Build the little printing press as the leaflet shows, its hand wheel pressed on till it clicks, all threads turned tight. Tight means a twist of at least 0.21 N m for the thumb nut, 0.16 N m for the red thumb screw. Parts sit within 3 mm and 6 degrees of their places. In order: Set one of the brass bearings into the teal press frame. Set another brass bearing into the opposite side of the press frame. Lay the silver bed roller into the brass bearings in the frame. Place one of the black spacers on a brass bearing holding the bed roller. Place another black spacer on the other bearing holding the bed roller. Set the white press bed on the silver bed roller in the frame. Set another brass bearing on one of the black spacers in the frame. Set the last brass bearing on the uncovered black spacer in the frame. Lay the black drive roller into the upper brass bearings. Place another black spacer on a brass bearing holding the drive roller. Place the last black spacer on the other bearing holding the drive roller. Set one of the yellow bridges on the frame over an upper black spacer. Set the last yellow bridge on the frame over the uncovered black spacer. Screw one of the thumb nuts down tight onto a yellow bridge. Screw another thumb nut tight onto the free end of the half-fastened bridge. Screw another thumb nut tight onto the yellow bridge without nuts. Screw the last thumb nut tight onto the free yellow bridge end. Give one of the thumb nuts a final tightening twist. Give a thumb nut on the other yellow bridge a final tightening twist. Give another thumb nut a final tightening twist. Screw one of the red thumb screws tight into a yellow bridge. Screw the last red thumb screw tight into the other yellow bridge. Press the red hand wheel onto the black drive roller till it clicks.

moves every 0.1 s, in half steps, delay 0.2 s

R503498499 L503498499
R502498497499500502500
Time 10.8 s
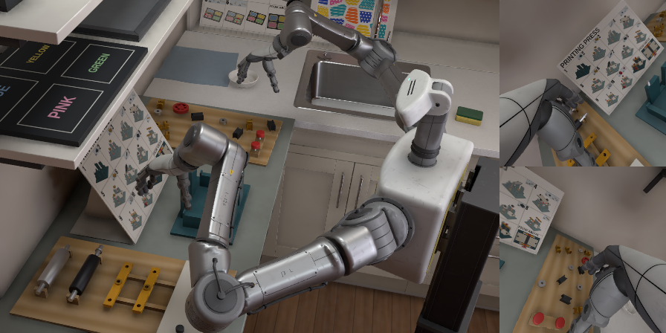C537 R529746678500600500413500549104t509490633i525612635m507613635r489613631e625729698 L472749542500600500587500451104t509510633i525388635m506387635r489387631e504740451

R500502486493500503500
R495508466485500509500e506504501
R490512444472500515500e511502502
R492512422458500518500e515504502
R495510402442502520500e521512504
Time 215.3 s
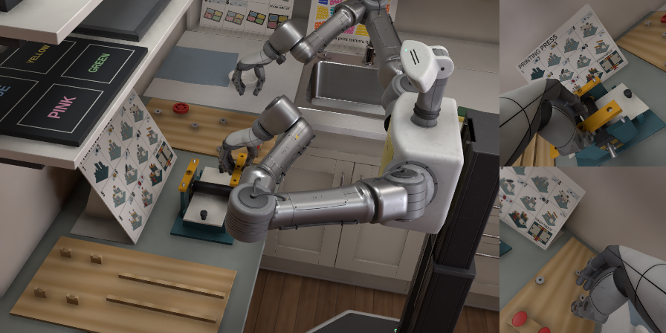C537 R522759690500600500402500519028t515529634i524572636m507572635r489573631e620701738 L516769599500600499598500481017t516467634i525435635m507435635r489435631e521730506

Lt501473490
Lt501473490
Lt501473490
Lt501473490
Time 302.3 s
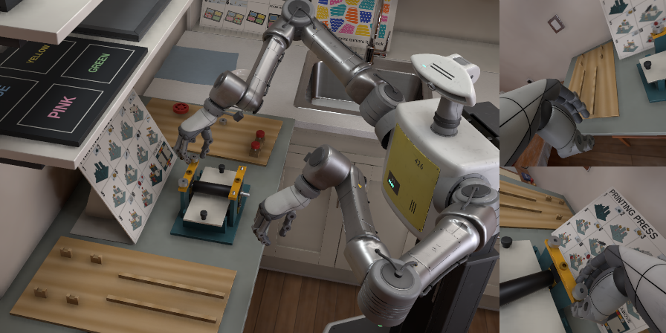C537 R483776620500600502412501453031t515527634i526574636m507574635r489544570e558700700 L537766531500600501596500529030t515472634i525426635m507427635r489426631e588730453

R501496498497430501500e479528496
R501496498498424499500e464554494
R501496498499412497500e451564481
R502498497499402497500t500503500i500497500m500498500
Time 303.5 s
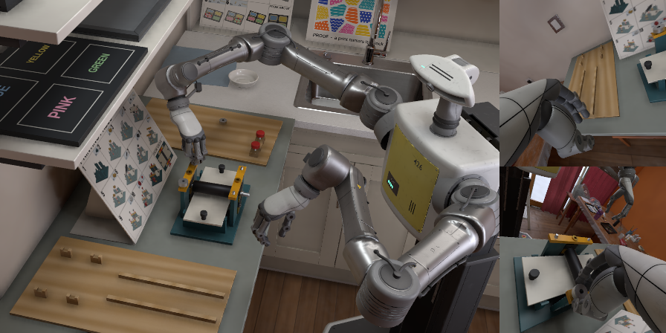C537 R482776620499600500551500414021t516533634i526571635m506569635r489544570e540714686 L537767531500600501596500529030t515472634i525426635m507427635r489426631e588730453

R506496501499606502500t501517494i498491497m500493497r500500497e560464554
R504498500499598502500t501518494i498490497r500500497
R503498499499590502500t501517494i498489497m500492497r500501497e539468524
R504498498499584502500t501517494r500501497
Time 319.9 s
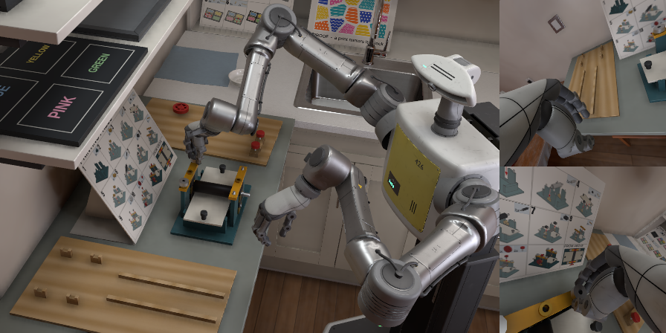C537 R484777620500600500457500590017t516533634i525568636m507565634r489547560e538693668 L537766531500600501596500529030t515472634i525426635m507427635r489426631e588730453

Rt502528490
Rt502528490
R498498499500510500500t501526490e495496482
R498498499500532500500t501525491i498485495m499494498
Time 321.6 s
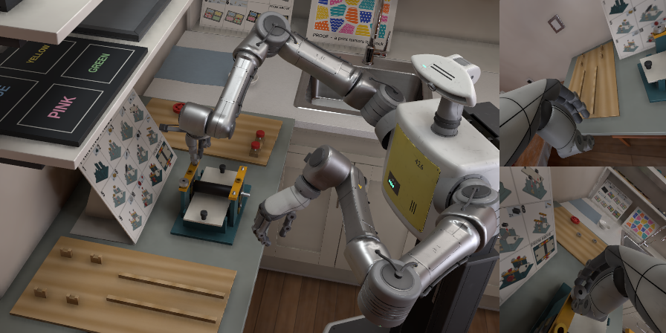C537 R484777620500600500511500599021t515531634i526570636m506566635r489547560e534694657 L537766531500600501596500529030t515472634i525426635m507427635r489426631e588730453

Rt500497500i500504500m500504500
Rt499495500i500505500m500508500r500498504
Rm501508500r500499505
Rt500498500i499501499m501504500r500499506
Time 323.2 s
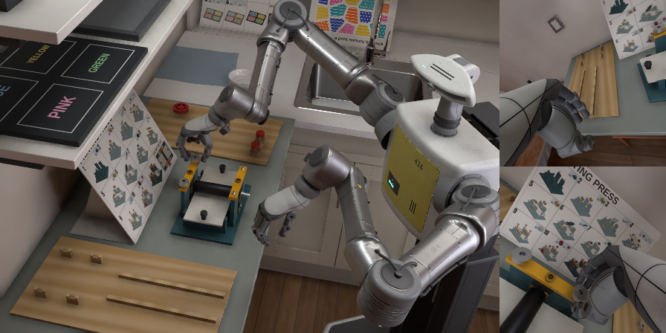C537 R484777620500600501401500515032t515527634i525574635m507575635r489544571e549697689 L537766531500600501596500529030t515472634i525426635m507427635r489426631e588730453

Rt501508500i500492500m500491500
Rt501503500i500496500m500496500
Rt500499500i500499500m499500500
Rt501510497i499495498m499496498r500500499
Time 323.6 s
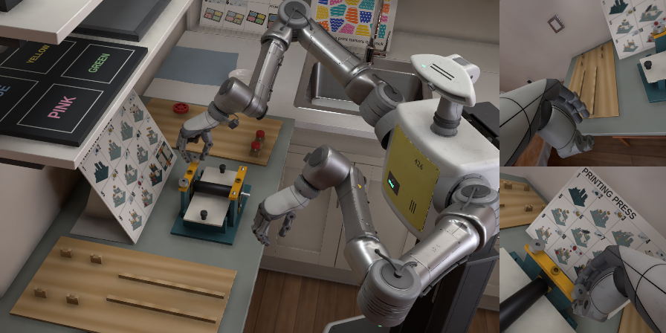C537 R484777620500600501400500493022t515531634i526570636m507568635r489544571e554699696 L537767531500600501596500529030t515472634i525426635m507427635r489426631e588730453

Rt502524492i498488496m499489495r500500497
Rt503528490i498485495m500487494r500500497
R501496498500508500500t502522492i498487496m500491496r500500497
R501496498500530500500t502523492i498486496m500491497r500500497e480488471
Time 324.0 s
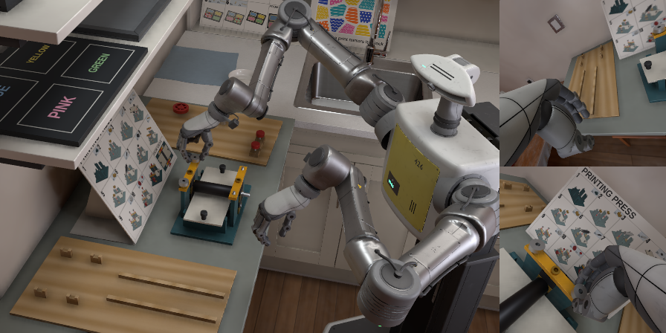C537 R484777620500600500400500493018t516534633i526570635m506566634r489544569e554699696 L537766531500600501596500529030t515472634i525426635m507427635r489426631e588730453

R502496497502550501500t502524491m500490496r500500497
R502498497502558501500t502528489i497484495m500489496r500500497
R502498497502550501500t503531487i497483494m499488494r500501497
R502496497502528501500t503533486i497482494m499487494r500501497
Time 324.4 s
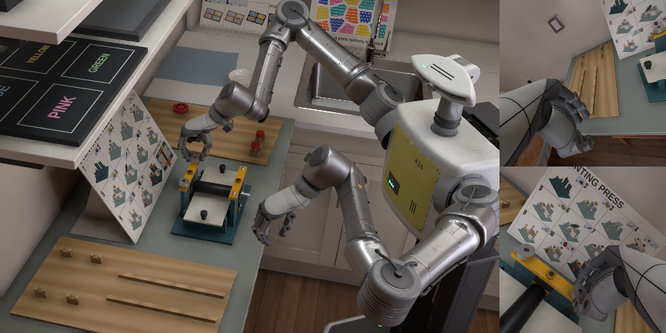C537 R484777620500600500402500519018t516534634i526569635m507565634r489544565e551698692 L537766531500600501596500529030t515472634i525426635m507427635r489426631e588730453

Rt503533486r500501497
R501496498500502500500t503533486r500501498
Rt503532486
Rt503532487m500488495r499502499
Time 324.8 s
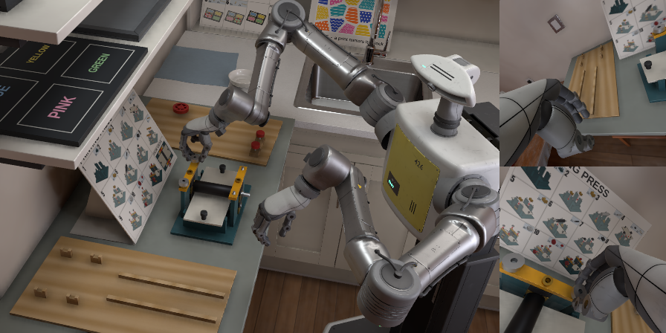C537 R484777620500600500407500536017t516534634i526569635m506565634r489545561e548697687 L537766531500600501596500529030t515472634i525426635m507427635r489426631e588730453

R501498498500508500500t502530487i497483494m500489495
R499498497500532500500t502530488e478490463
R500498496500550500500t502529488i498484494m499490495
R500498496502558501500t502529488
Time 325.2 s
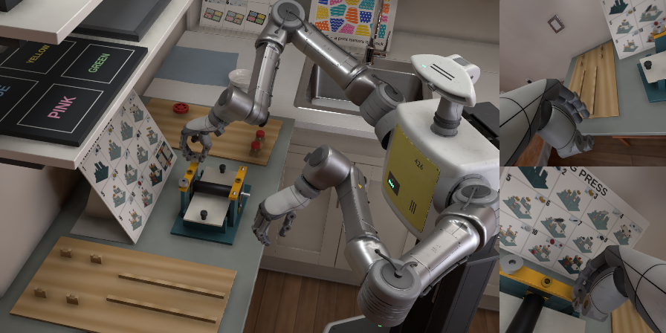C537 R484777620500600500409500541017t516534634i526569635m507565634r488547560e547697686 L537766531500600501596500529030t515472634i525426635m507427635r489426631e588730453

R499496497502550501500t502529489
R499496497502528501500t502529488i497485495
Rt502530488
Rt502530488
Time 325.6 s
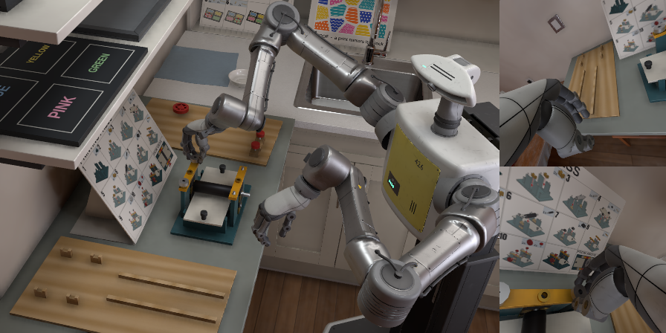C537 R484777620500600500429500571017t516533634i527568635m506565634r488547560e542694677 L537767530500600501596500529030t515472634i525426635m507427635r489426631e588730453

Rt502530488
R498496499500510500500t502529488
R498496499500532500500t502529488m500491496e485492464
R499496497500550500500t502529488
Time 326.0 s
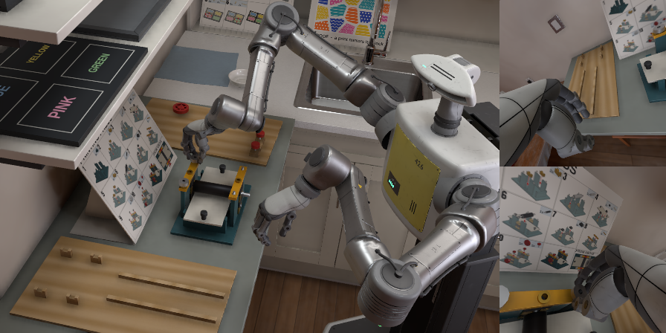C537 R484777620500600500431500572017t516533634i527569635m506565634r488547560e541694676 L537766531500600501596500529030t515472634i525426635m507427635r489426631e588730453

R499496497502558501500t502530488
R498496499502550501500t502530488
R498496499502528501500t502530488
R498496499500510500500t502529488
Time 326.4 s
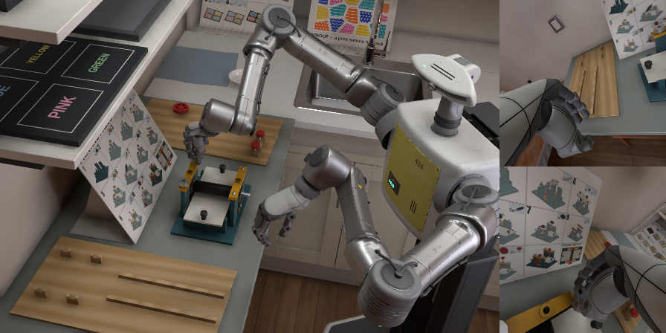C537 R484777620500600500460500592017t516534634i527568635m506565634r488547560e538693668 L537767530500600501596500529030t515472634i525426635m507427635r489426631e588730453

Rt502529488
Rt502529488
R498496499499506502500t502529488
R498496499501518503500t502529488
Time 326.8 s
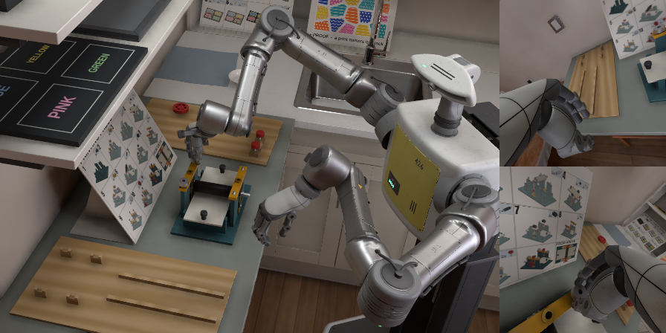C537 R484777620501600500467500594017t516533634i527568635m506565634r488547560e537693665 L537766531500600501596500529030t515472634i525426635m507427635r489426631e588730453

R498496499502528501500t501529488
R498496499500532500500t501529488
R497496501500530500500t501529488e491500473
R499496502t501529488
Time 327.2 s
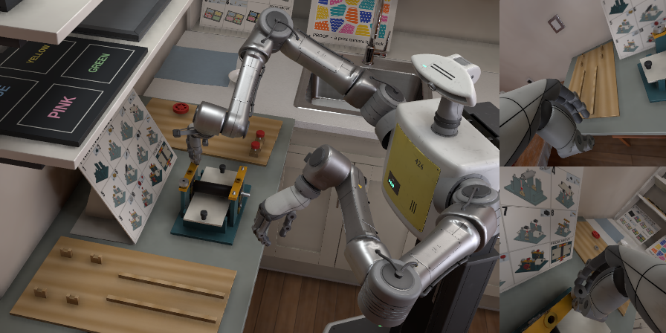C537 R484777620500600501477499597017t516534634i527568635m506565634r488547560e536694663 L537766531500600501596500529030t515472634i525426635m507427635r489426631e588730453

Rt501530488m500489496
Rt501530488
Rt501530488
R499498502499506502500t501529488
R499498502499514502500t501529489
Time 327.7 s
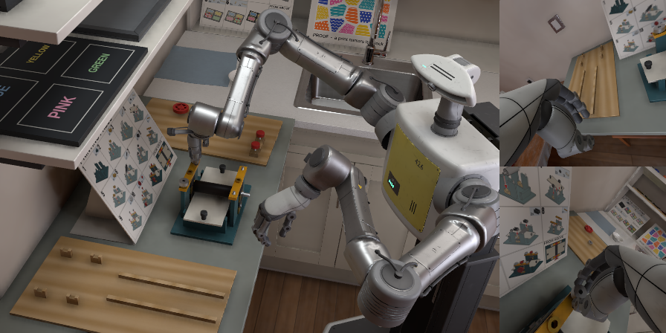C537 R484777620500600501489499599017t516533634i527568635m506566635r488547560e535693660 L537766530500600501596500529030t515472634i525426635m507427635r489426631e588730453

R499496502500522500500t501528489
R499496502500526500500t501528489m500490496
R499498502500522500500t501528489
Rt501528489i496487495
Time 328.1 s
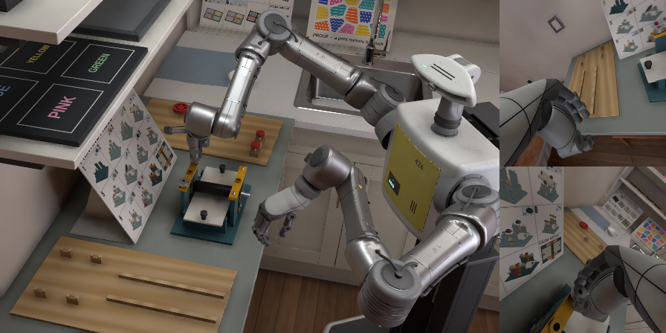C537 R484777620500600500500500600017t516533634i527568635m506566635r488547560e535694659 L537766530500600501596500529030t515472634i525426635m507427635r489426631e588730453

R499496502500506500500t501528489
Rt501528489
R499498502t501529489i498486495m500489495
Rt500518494i499491497m500493497
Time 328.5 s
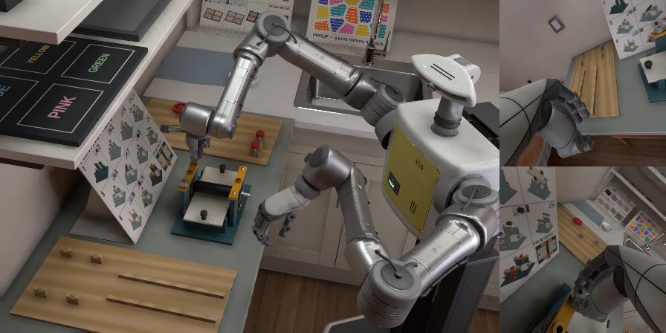C537 R484777620501600500507500600018t516533634i525568635m506566635r488547560e534694658 L537766530500600501596500529030t515472634i525426635m507427635r489426631e588730453

Rt500503500i500499500m500499500
Rt500499500i499501500m499500500
Rm500501500
Rt500501499i500501500m500501500
Rt500501499i500502500m500501500
Rt500498499i500504500m500504499
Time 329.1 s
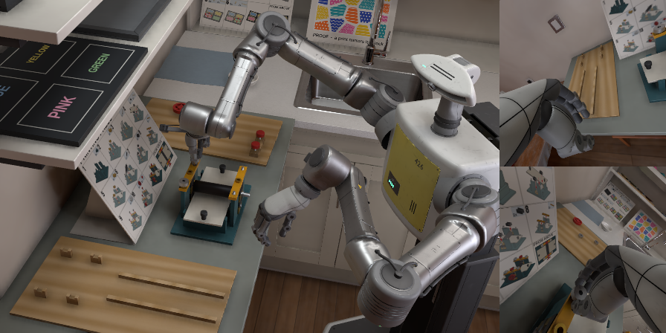C537 R484777620501600500508500600022t515530634i525569635m506567635r488547560e534694658 L537766531500600501596500529030t515472634i525426635m507427635r489426631e588730453

Rt499496500i500505500m500507500r500498504
Rr500499505
Rr501499506
R503492499t500500501m501500500r501499506
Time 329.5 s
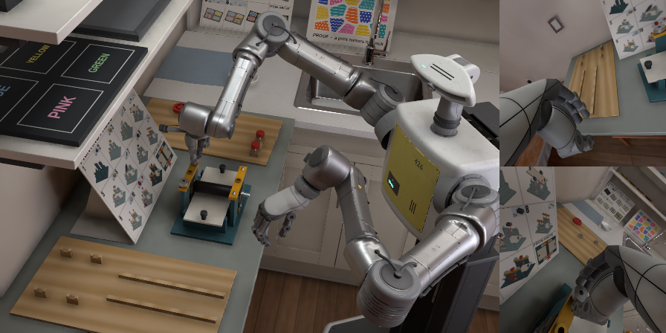C537 R483777620501600500508500600029t515528633i525573635m506572635r488546561e534694657 L537767531500600501596500529030t515472634i525426635m507427635r489426631e588730453

R503476499t500501500r500499505e505488492
R502458508501496503500t500497500i500503500m500503500r500498504e514472497
R501438529501486503500i500504500m500504500r500499502e524468522
R500436552500470500500
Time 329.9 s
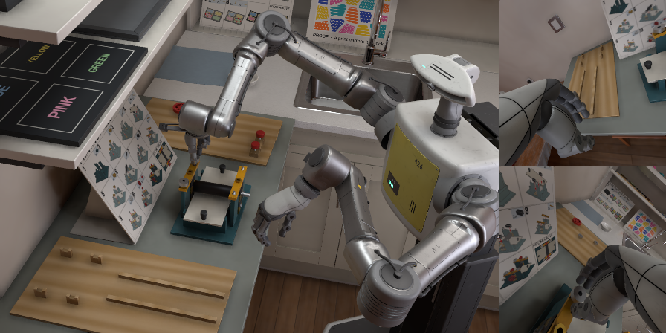C537 R483775620501600500508500600032t515526634i525575635m507575635r489545569e535693657 L537767531500600501596500529030t515472634i525426635m507427635r489426631e588730453

R500462575501450498500
R498488586500436500500
R498502586500430500500
R498508582500428500500e561526609
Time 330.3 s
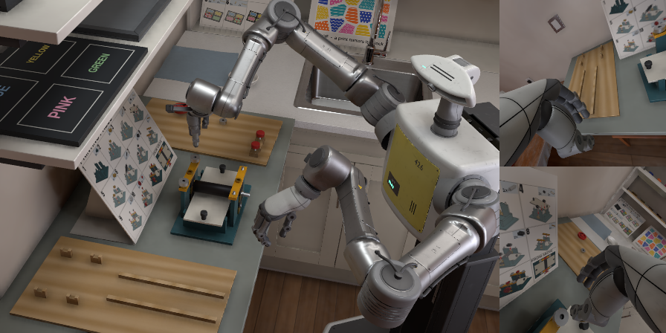C537 R483764630500600500486500599040t514523634i525579635m507579635r489543571e542687669 L537766530500600501596500529030t515472634i525426635m507427635r489426631e588730453

R499512577500428500500e567530604
R499512573499426502500
R498514574499426502500
R498514574499428502500
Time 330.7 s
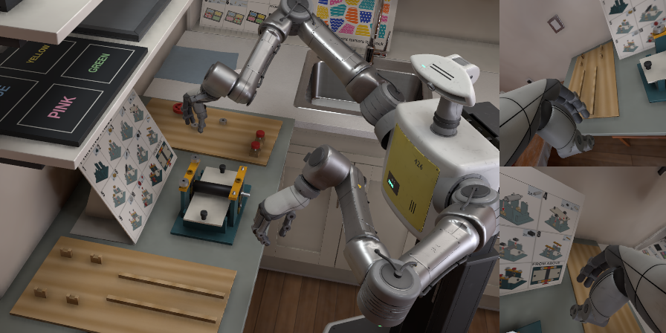C537 R482765648501600501438500578040t514523634i525579635m507579635r489543571e555693693 L537766531500600501596500529030t515472634i525426635m507427635r489426631e588730453

R498516574499428502500
R498518574497428501500
R501518574497428501500
R499518573497428501500
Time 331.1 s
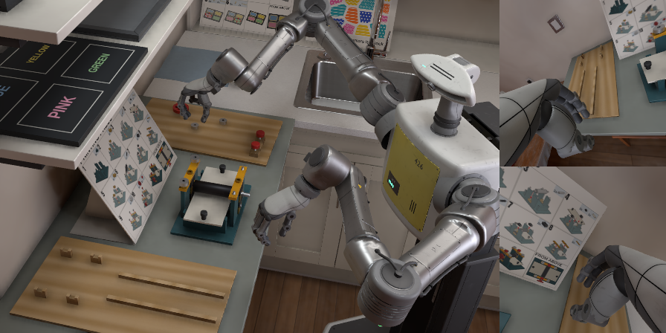C537 R481769664501600501406500535040t514523634i525579635m507579635r489543571e573702712 L537766531500600501596500529030t515472634i525426635m507427635r489426631e589730453

R498518574497428501500
R496518573499432502500
R496520573499436502500
R496522571499438502500
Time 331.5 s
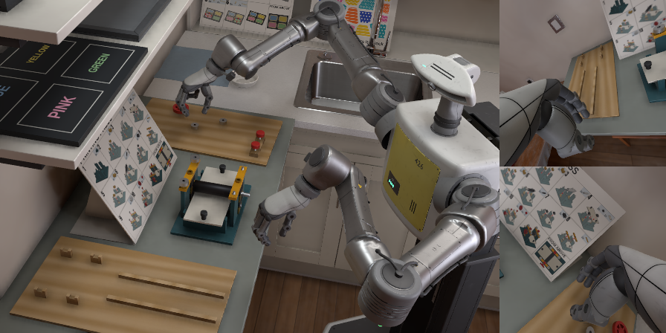C537 R480774680501600501402502481040t514523634i525579635m507579635r489543571e585708720 L537766531500600501596500529030t515472634i525426635m507427635r489426631e589730453

R497526572500438500500
R498534574500438500500
R496542563499450502500
R497552550499464502500
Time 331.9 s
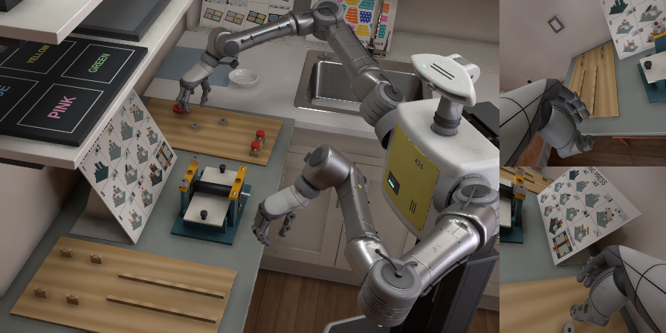C537 R479779696501600501421501439040t514523634i525579635m507579635r489543571e582708718 L537766531500600501596500529030t515472634i525426635m507427635r489426631e589730453

R501548532501480498500
R504532512
R503514502
hold
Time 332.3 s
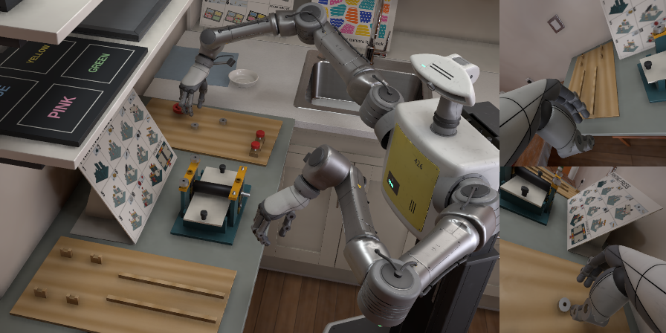C537 R478790707500600500441500419040t514523634i525579635m507579635r489543571e570709713 L537767531500600501596500529030t515472634i525426635m507427635r489426631e589730453

R504498498
hold
R503498499
R503506499
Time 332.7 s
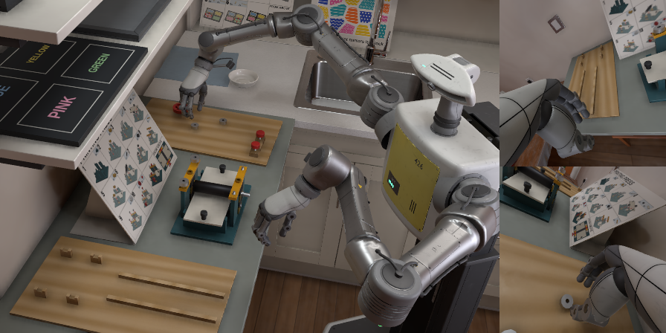C537 R478792708500600500441500419040t514523634i525579635m507579635r489543571e569710713 L537766531500600501596500529030t515472634i525426635m507427635r489426631e589730453

R504516498
R506532499e494518499
R506544499e488526500
R504546500e488526497
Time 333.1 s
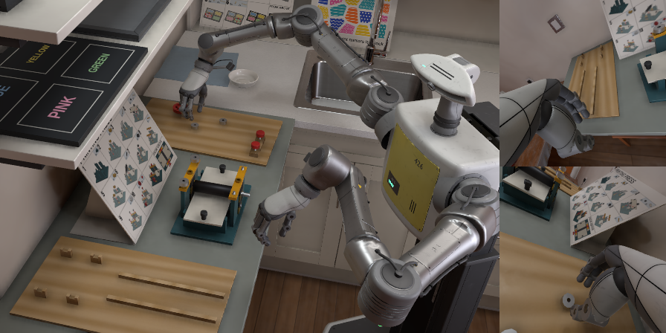C537 R478794708500600500441500419040t514523634i525579635m507579635r489543571e568711712 L537766531500600501596500529030t515472634i525426635m507427635r489426631e589730453

R503538499e485526498
R502526497e492520497
R502514497
R504504498
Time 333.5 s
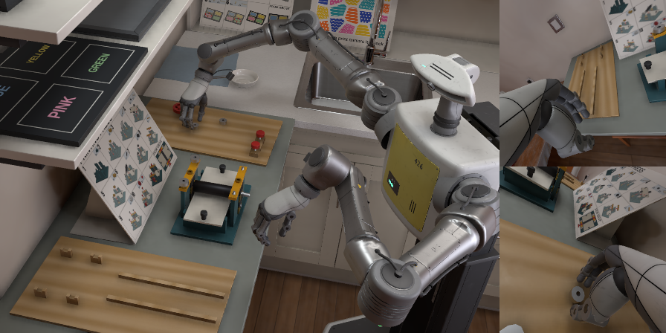C537 R478804708500600500441501419040t514523634i525579635m507579635r489543571e567716713 L537767531500600501596500529030t515472634i525426635m507427635r489426631e589730453

hold
hold
Rt500502500m500499500
Rt501505500i500496500m500496500
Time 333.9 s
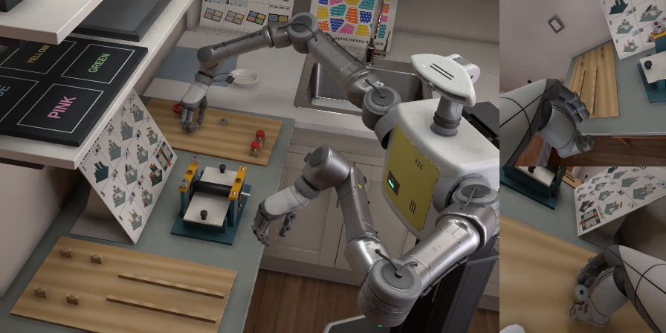C537 R478806708500600500441500419040t514523634i525579635m507579635r489543571e566717713 L537766531500600501596500529030t515472634i525426635m507427635r489426631e589730453

Rt501508500i500493500m500492500
Rt501505500i500490500
Rt501505500i500496500m500495500
Rt501505500i500496500m500496500
R502500497499502502500t501506500
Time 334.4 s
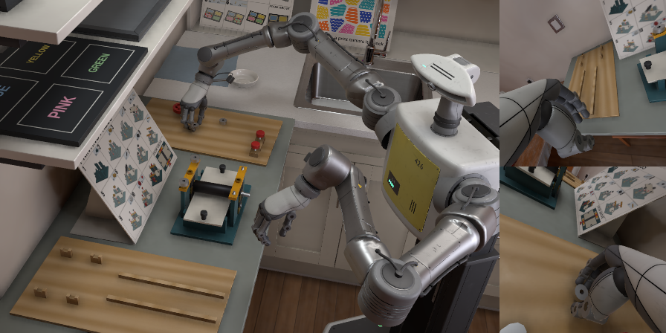C537 R478806708500600501441501419029t515527634i525572635m507572635r489543571e566717713 L537766531500600501596500529030t515472634i525426635m507427635r489426631e589730453

Rt501504499i500501500m500499500
Rt501511497i500497499m500496498r500500499
Rt502519495i499492498m499492497r500500497
Rt502525493i498488497m499489496r500500497
